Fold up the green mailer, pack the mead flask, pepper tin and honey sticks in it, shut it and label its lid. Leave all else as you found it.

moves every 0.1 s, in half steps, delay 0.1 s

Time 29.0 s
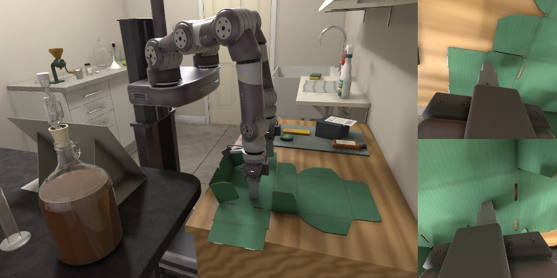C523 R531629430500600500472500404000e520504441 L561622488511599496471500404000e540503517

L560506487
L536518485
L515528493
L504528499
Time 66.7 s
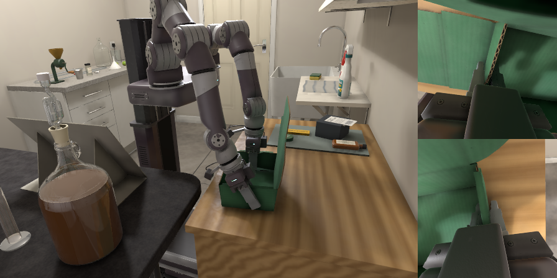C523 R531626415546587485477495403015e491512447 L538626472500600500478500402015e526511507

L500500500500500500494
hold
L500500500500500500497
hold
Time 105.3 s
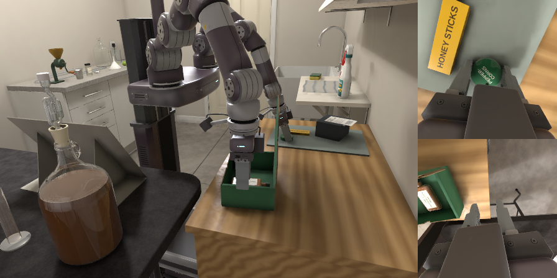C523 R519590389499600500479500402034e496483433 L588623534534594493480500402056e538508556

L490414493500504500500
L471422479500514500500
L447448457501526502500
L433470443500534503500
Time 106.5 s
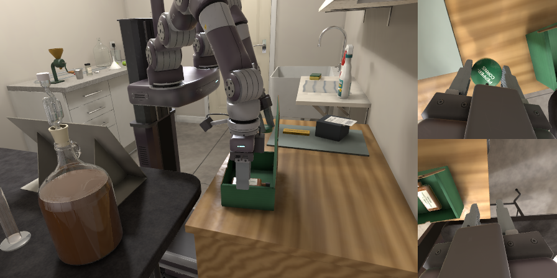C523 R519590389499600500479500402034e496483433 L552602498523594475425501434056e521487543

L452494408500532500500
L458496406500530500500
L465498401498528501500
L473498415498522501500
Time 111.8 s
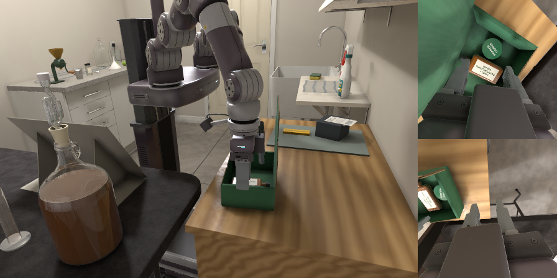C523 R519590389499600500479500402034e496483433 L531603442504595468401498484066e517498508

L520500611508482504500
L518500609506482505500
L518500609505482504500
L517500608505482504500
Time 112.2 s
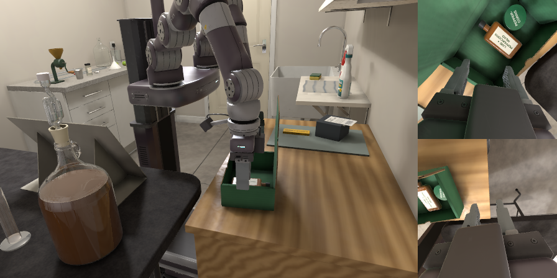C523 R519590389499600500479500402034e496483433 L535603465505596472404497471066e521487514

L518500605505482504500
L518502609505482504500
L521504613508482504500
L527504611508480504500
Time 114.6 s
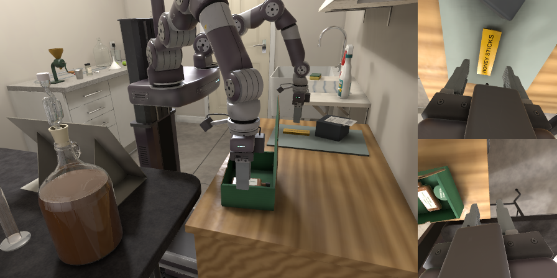C523 R519590389499600500479500402034e496483433 L601610550500600500462500407066e569491560

hold
L498500501
hold
L498500501
L498500501
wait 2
L500526503500500500493
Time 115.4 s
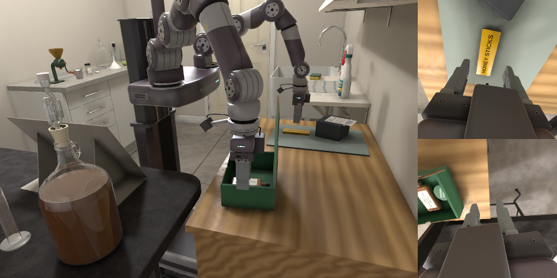C523 R519590389499600500479500402034e496483433 L601611550500600500462500407066e569492560

L501552504
L501560504
L500556503
L498542501499502498500
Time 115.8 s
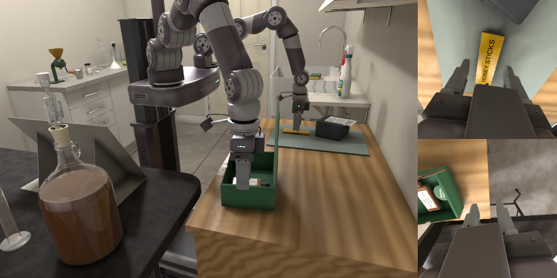C523 R519590389499600500479500402034e496483433 L602622550499600501462500407066e573502559

L498528501
L497514502
hold
hold
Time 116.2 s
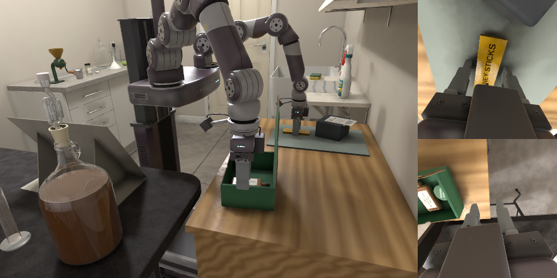C523 R519590389499600500479500402034e496483433 L601627550500600500462500408059e574506559

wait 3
L501498502500500500497
hold
hold
L497498502500500500497
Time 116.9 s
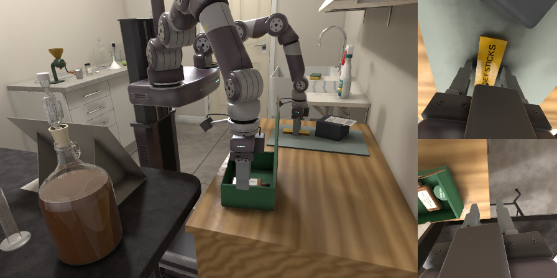C523 R519590389499600500479500402034e496483433 L602627550500600500462500408056e574506559

hold
L498498501500500500497
hold
L500500503500500500497
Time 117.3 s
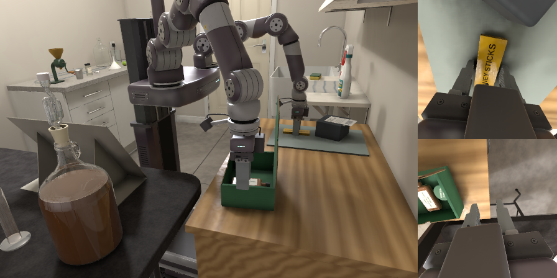C523 R519590389499600500479500402034e496483433 L601626550500600500462500408050e574506559

hold
L498498501499500498497
L498498501
L498498501500500500497
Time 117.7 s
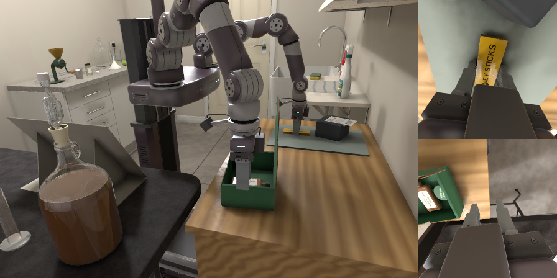C523 R519590389499600500479500402034e496483433 L601626550500600500462500408044e574506559

hold
L500498503500500500497
hold
L500500503500500500497
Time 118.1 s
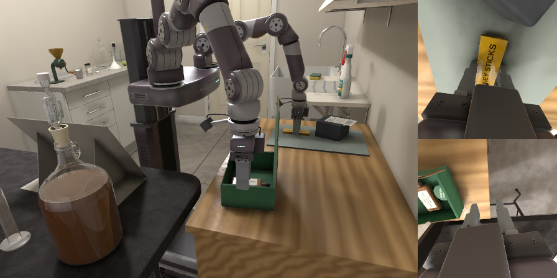C523 R519590389499600500479500402034e496483433 L601626550500600500462500408039e574506559

L500486500
L500462500
L496438498
L486418491498498501500
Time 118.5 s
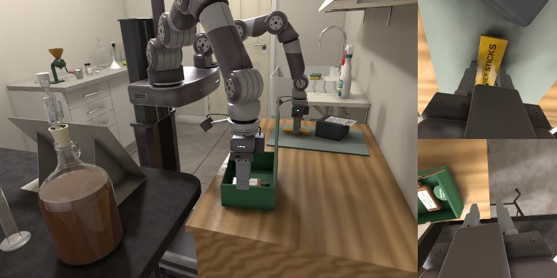C523 R519590389499600500479500402034e496483433 L602621550500600500462501408039e572499559

L465424477
L440452458500496500500
L422476444500494500500
L417486440
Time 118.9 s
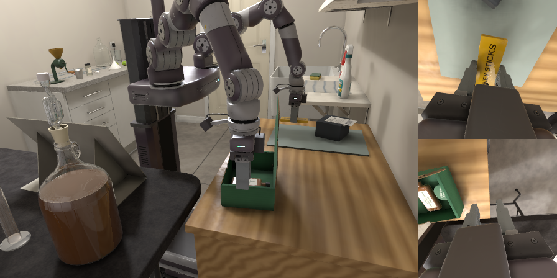C523 R519590389499600500479500402034e496483433 L592608543501600500464500407039e564487553

L417488440500496503500
L415488442500494503500
L417488440500494500500
L417490440500496500500
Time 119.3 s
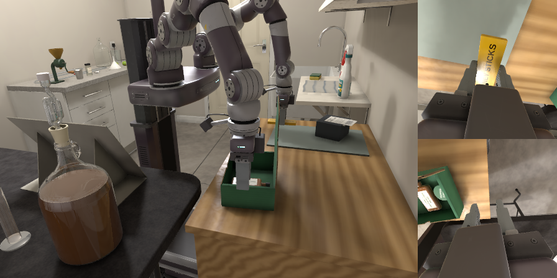C523 R519590389499600500479500402034e496483433 L574606530501600500468500405039e554482541

L415490439498496501500
L415490439498494501500
L420490435
L426490430500496503500
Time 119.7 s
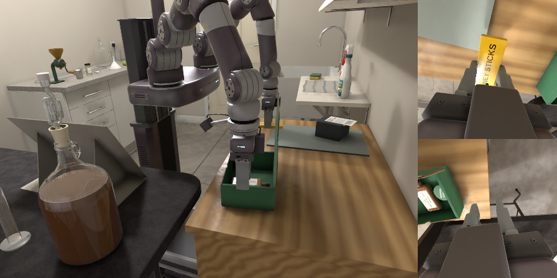C523 R519590389499600500479500402034e496483433 L557604516501600500471501404039e541479530

L433492423500494503500
L443494415498494501500
L453496410498496501500
L464496404498496501500
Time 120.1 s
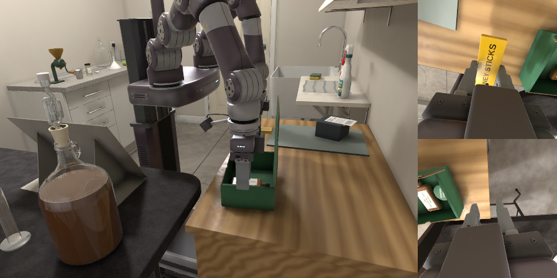C523 R519590389499600500479500402034e496483433 L543602498501600500475501403039e529481521

L475498401498496501500
L481498399
L484500404498498501500
L485500408498496501500
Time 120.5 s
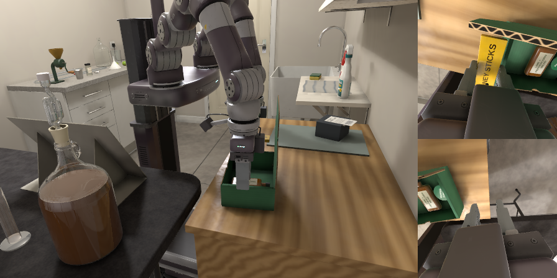C523 R519590389499600500479500402034e496483433 L538602476500600501477501403039e524489513

L488500421497496500500
L490498437
L493498458
L495500484
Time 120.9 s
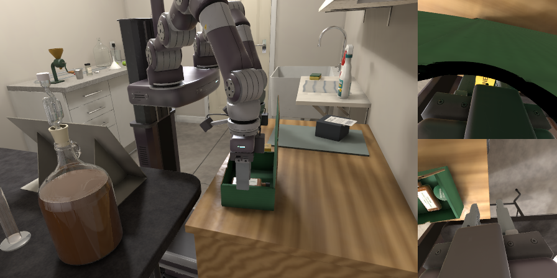C523 R519590389499600500479500402034e496483433 L536602460500600500479500402039e521498509

hold
hold
hold
L500522500
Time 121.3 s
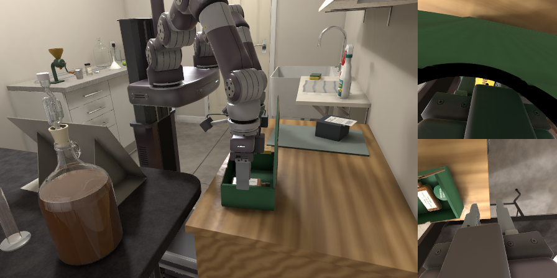C523 R519590389499600500479500402034e496483433 L536602459500600500479500402039e521498509

L500550500
L500574503
L500584503
L498578504
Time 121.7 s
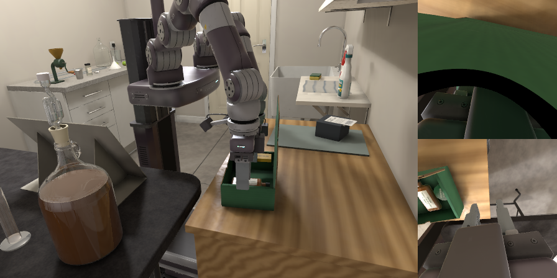C523 R519590389499600500479500402034e496483433 L536614459500600500479500402039e522510506

L498562504
L500542503
L500526503
L500512503
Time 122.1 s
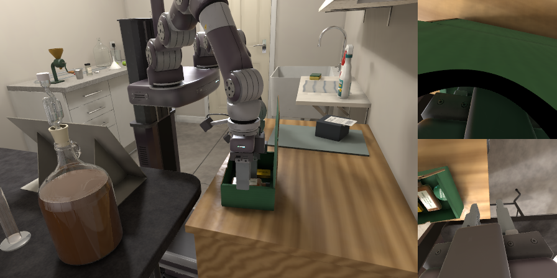C523 R519590389499600500479500402034e496483433 L536627459500600500479500402039e522520505

hold
hold
L498500501500500500509
hold
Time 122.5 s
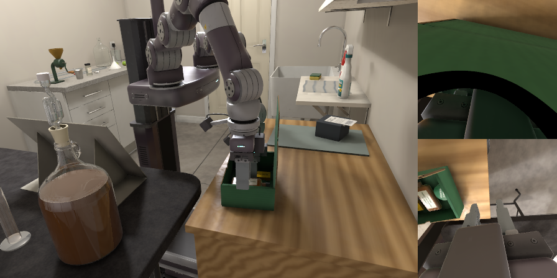C523 R519590389499600500479500402034e496483433 L536628459500600500479500402042e522520505

hold
hold
L500484503
L500462503
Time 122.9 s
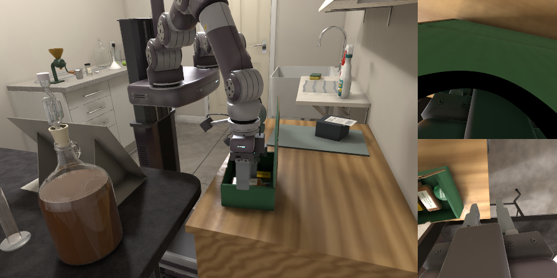C523 R519590389499600500479500402034e496483433 L536627459500600500479500402048e522519505

R499488511 L498434501
R501474527497500500500 L498410501
R504456545 L500398513500504500500
R505438562497500500500 L500400533498510501500
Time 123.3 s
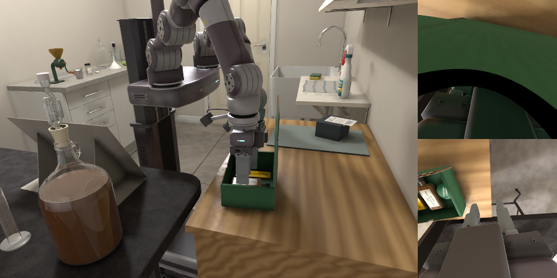C523 R519585394499600499479499402034e496477437 L536610459500600499478499403048e521503507

R506430571496500501500 L502420559497518500500
R509430574 L503444583496528501500
R514436575498502501500 L504462598496534501500
R520442578498502501500 L508468602496536501500
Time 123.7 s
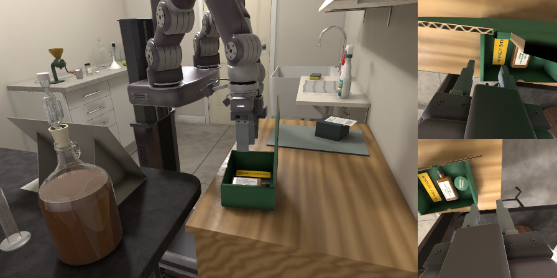C523 R521571409499600495478495402034e494463451 L537596475500600495460495409048e523483517

R526446581 L507472595496536501500
R530452582500500500500 L509474584494536499500
R533456583 L513478566493536498500
R537458585e499488531 L517482548493538498500e518472527
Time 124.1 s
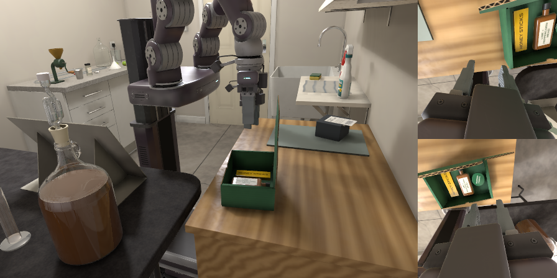C523 R529559428499600494478494403034e493454465 L540590494498599489434491426048e526472527

R539460586 L520486533495538496500
R542462584 L521488521494536495500
R551466577 L521488511492536493500
R566472563 L522490509492536493500
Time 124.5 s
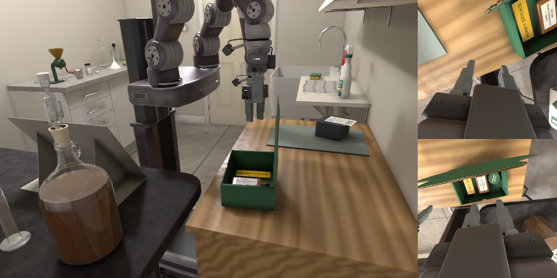C523 R537552443498600494478494403034e493451476 L544588497499599485417490444048e529469531

R578482543 L525492503492536493500
R584492524 L526494498492536493500
R571504511 L526492495492536493500
R549512505 L524492495492536493500
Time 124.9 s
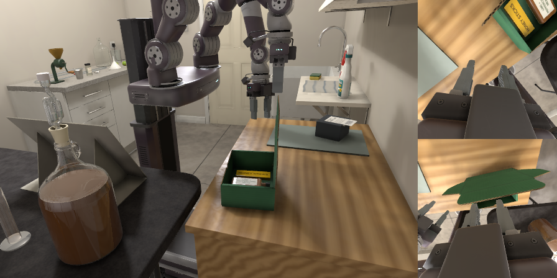C523 R554551449498600494478494403034e502455477 L550587497499598480405492469048e532469534

R522518506 L524492495491536494500
R495522506 L524492492490534493500
R479520506 L524492492491534492500
R475514507 L526494491491536492500
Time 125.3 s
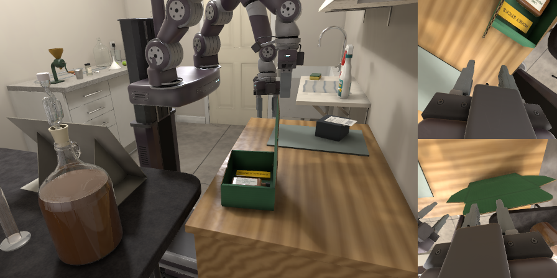C523 R555555450498600495478494403034e505457476 L556585495497597474400496496048e535469536

R473510508499500496500 L527494489491536492500
R470510508498500491500e490496503 L527494492492536493500e522506503
R466514508498500484500 L525492493492534493500
R460520510495498474500 L524494492492530493500
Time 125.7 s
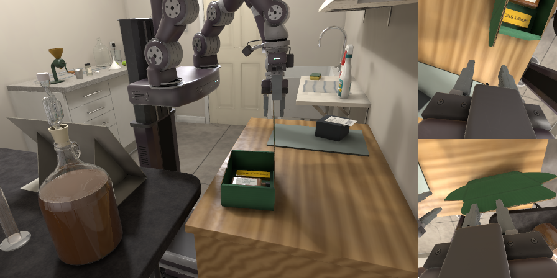C523 R549556451506600494478495403034e499453477 L562584493495595469403502523048e540471537

R456528511492500470500 L518496491494524495500
R459542512492500473500 L514498495495518496500
R470546510496500478500 L510498497496512498500
R480536507495500484500 L507498500
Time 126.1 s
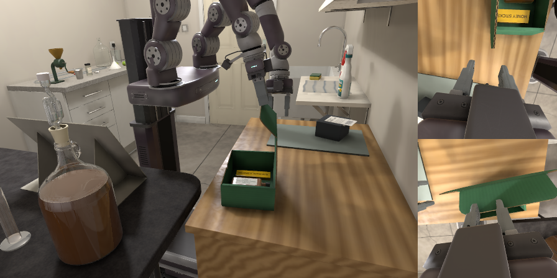C523 R541562453526596490477496403034e491450478 L565584491493594467407506537048e542472538

R485528504495500486500
R484528505496500488500
R484528505496502488500
R491526504497500490500
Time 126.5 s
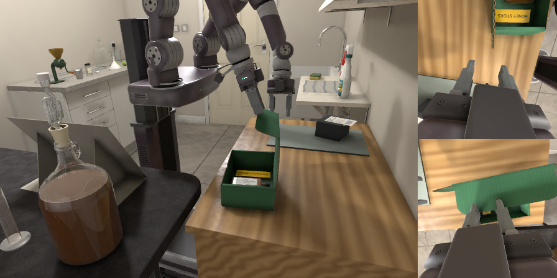C523 R538568454535593487476495403035e486456481 L565584491492594466407506537048e542472538

R495526504498500494500
R498528504498500494500e488532507 Le500498500
R500526503500500493500e496524501
R501530502500500493500e504526495 Le500502500
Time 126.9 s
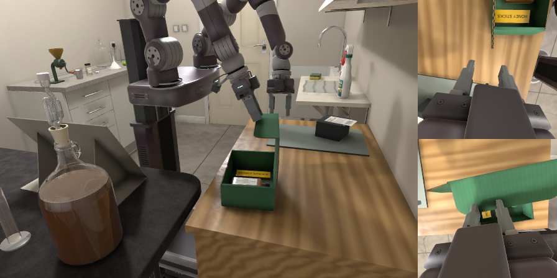C523 R537574454540590486476496403034e482463482 L565584491493594466407506537048e542472538

R504532502498500494500e510530493 Le502500499
R506526501496500495500e511522494
R503512500499500498500e508510497
R494480502501500504500
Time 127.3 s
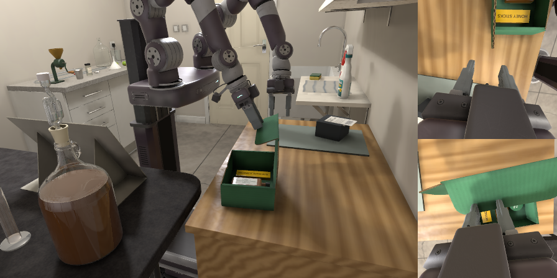C523 R538579454543589485476495403034e484467481 L565584491493594466407506537048e542472538

R486450505502500509500
R486454505503500510500
R490470503504500509500
R491480502503500508500 L498498501
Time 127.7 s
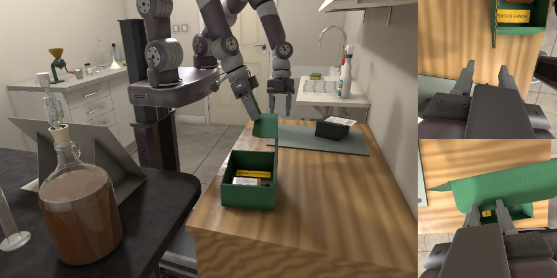C523 R536571454537592488477496403035e487456479 L565584491493594466407506537048e542472538

R491482502503498508500
R492482503503498508500
R494488502503500508500
R495490504504500505500
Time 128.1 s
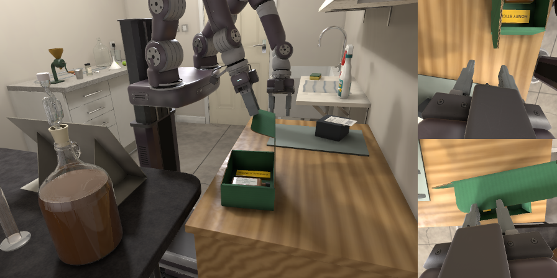C523 R535567454532594490478498403034e490450477 L565583491493594466407506537048e542472538

R495488504504500505500
R492486503502500506500
R494486502502500506500
R494488502502500506500
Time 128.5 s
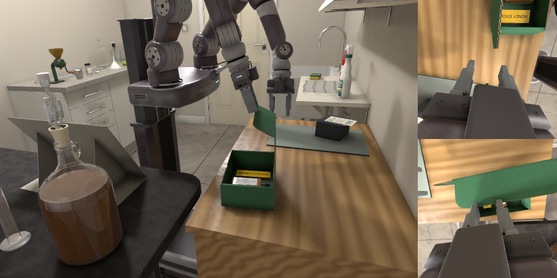C523 R534565455529595492478499402034e488449478 L565583491493594466407506537048e542472538

R494490502502500506500
R495490504502500506500
R496490501
R496492501501500502500
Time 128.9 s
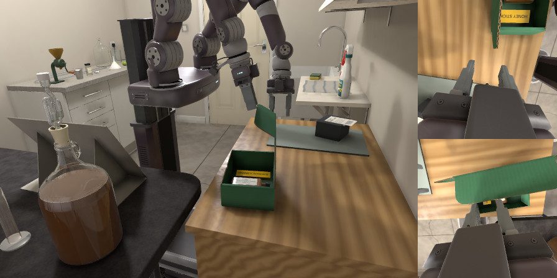C523 R533563455526596494478500402034e487448479 L565584491493594466407506537048e542472538

R497496502
hold
hold
R489506479503510500466 L498498501500500500460
R478514451506520501500 L497498500500500500460
